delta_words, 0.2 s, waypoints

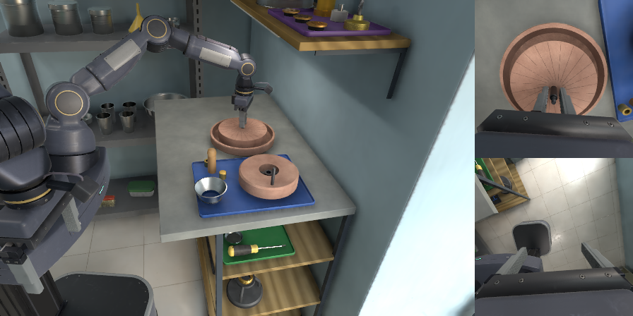R -276 423 341, 0 100 0, -5 0 -100, 110. L 42 579 1103, 0 100 0, -25 0 -97, 22. Camera 653, 2 56 83, 100 -3 0

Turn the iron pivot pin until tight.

R right 0 tipaway 0 L near 1 ccw 28
